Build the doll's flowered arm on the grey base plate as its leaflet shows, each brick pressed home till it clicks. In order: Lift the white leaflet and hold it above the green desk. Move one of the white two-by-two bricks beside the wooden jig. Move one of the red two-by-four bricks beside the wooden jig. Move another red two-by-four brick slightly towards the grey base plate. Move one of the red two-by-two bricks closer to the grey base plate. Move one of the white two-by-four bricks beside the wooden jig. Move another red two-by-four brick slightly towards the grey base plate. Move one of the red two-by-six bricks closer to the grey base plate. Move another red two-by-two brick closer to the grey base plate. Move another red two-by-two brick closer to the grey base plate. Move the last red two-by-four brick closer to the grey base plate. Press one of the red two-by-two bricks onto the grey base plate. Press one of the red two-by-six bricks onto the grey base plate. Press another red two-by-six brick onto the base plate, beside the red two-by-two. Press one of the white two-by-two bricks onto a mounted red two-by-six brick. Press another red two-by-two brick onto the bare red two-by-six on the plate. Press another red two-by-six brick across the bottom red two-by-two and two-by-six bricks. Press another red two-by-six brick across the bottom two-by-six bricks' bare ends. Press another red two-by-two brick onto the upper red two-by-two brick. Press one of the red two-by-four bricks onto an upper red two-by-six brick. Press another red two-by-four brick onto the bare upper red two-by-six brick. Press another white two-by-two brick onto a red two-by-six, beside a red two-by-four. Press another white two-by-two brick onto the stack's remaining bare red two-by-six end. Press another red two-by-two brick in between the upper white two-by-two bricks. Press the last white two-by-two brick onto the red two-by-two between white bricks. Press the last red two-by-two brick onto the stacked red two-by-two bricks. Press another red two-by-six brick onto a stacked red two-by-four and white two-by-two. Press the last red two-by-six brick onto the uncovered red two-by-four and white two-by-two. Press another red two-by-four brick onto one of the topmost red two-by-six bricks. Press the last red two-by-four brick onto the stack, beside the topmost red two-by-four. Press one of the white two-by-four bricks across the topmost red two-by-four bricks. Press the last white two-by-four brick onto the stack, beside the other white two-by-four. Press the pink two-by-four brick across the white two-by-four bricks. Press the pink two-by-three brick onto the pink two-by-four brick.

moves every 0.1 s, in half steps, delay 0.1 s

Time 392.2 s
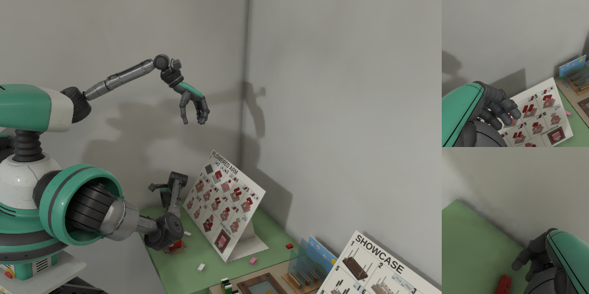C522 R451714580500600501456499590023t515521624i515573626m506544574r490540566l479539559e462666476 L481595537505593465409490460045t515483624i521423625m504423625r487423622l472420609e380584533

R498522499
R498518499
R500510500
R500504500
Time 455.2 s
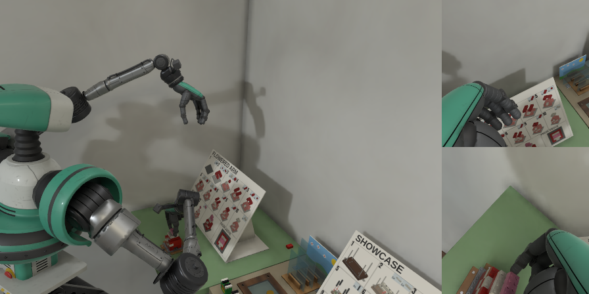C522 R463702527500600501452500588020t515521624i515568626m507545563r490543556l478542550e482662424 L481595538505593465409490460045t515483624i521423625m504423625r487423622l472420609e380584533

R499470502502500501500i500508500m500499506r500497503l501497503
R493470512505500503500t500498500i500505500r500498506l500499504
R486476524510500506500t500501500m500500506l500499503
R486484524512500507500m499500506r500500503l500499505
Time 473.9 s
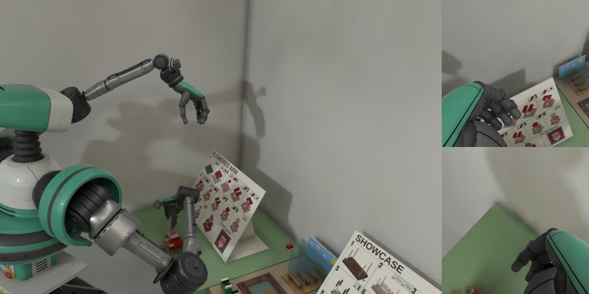C522 R460697533495599511452488587020t514522624i515571625m507543574r490540566l479540559e482663426 L480594536505594465409490460045t515483624i521423625m504423625r487423622l472420609e380584533

R500510500
R500492500t502500501
R497490498
R491496495
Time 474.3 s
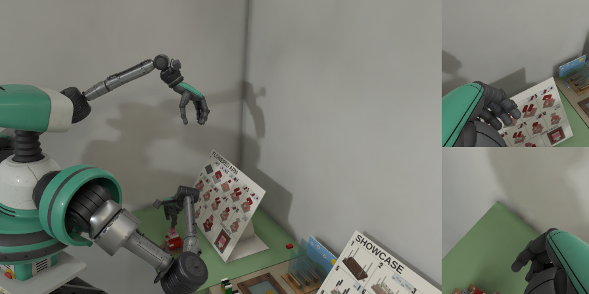C522 R461696533495599510452489587019t515523624i515571625m507543574r490540566l479540559e482663426 L481595538505593465409490460045t515483624i521423625m504423625r487423622l472420609e380584533

R490516497
R493532500
R497534501t499500500
R497530501
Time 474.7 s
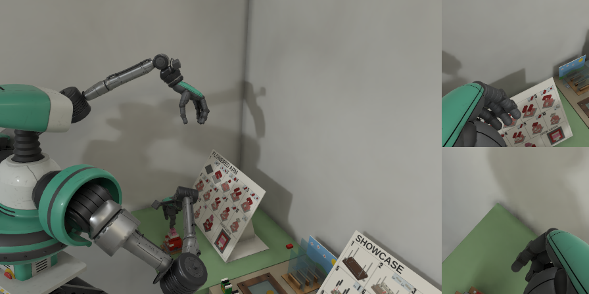C522 R459697532495599511452488587019t515523624i515571625m507543574r490540566l479540559e482663425 L480594536505594465409490460045t515483624i521423625m504423625r487423622l472420609e380584533

R500510500
R502492501t501498501
R505490503
R505496503
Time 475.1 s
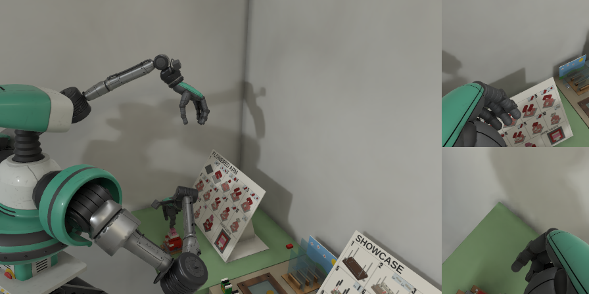C522 R460696532495599510452489587019t515523624i515571625m507543574r490540566l479540559e482663426 L481595538505593465409490460045t515483624i521423625m504423625r487423622l472420609e380584533

R502516501
R499532502
R499534502
R499530502
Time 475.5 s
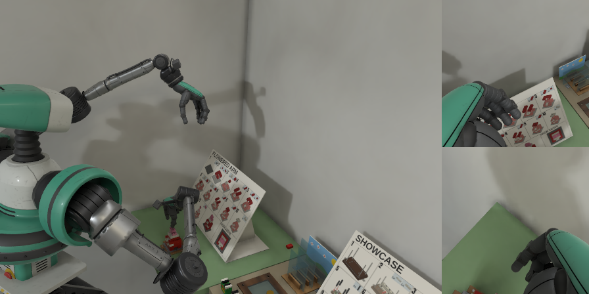C522 R460697532495599511452488587019t515523624i515571625m507543574r490540566l479540559e482663426 L480594536505594465409490460045t515483624i521423625m504423625r487423622l472420609e380584533

R499510502
R500490500
R499476502
R497470501
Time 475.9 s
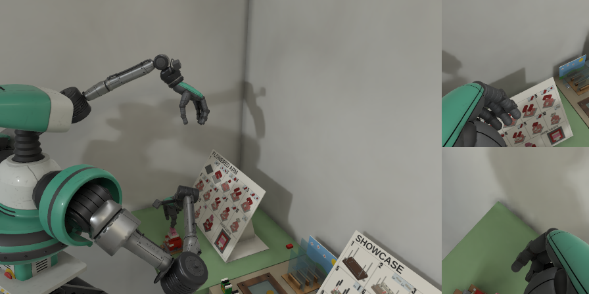C522 R460696533495599510452489587020t515523624i515571625m507543574r490540566l479540559e482663426 L481595538505593465409490460045t515483624i521423625m504423625r487423622l472420609e380584533

R495480497502500501500
hold
R500500500
hold
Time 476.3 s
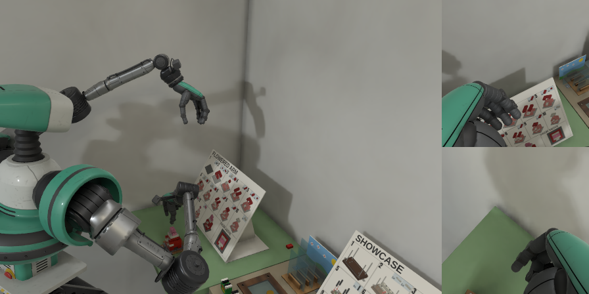C522 R460692532494599511452488587020t515522624i515571625m507543574r490540566l479540559e483662426 L481594537505594465409490460045t515483624i521423625m504423625r487423622l472420609e380584533

hold
hold
R503482495498500499500
R510466487497500498500
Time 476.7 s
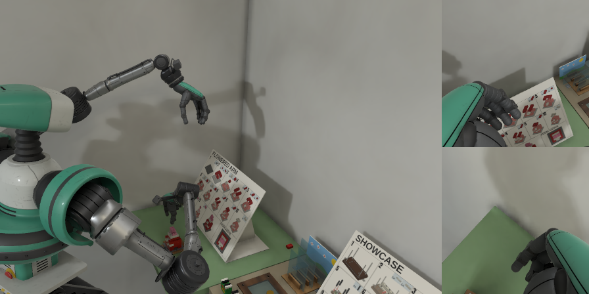C522 R460692533494599510452488587020t515522624i515571625m507543574r490540566l479540559e483662426 L481595537505594465409490460045t515483624i521423625m504423625r487423622l472420609e380584533

R531460467493500496500
R553466448491500495500
R560478438491500495500
R558488439491500495500
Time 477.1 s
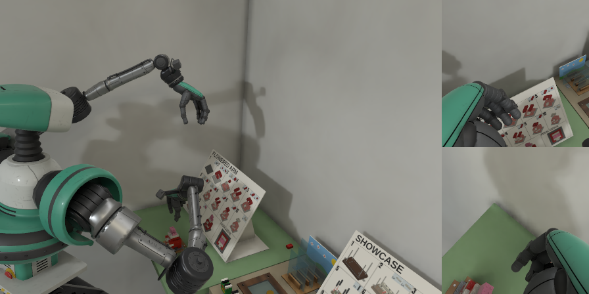C522 R468684524497600506452493587020t515522624i515571625m507543574r490540566l479540559e487653419 L481595538505593465409490460045t515483624i521423625m504423625r487423622l472420609e380584533

R545494452493500496500
R530498469495498497500e507466474
R514500485
hold
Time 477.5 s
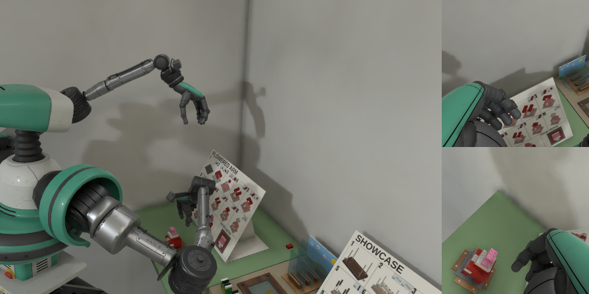C522 R477683515500600502451498587020t515522624i515571625m507543574r490540566l479540559e488646412 L481594537505594465409490460045t515483624i521423625m504423625r487423622l472420609e380583533

hold
R500498500
hold
hold
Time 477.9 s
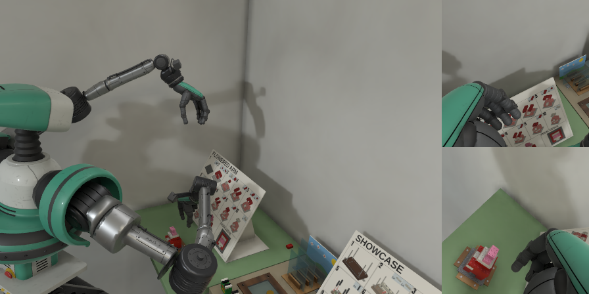C522 R477683515500600502451498587020t515522624i515571625m507543574r490540566l479540559e488646412 L481595537505593465409490460045t515483624i521423625m504423625r487423622l472420609e380584533

hold
hold
hold
hold
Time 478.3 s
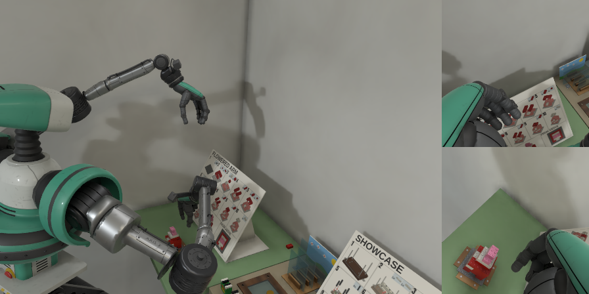C522 R477683515500600502451498587020t515522624i515571625m507543574r490540566l479540559e488646412 L481595537505594465409490460045t515483624i521423625m504423625r487423622l472420609e380583533

hold
hold
hold
hold
hold
hold
hold
hold
R500500500
done
